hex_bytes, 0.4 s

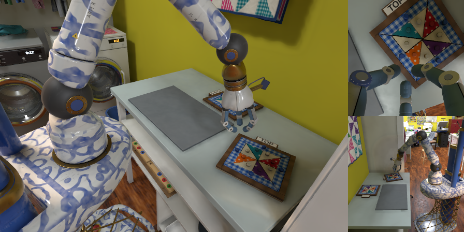R 222 384 508, 31 95 5, -21 11 -97, 20, tips 0 -18 147, 15 9 147, -16 9 146. Base. Camera 520, 2 57 82, 100 -4 0

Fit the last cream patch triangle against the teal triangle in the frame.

67C8A065E901A57801DB3800800800800800800800800800800800800
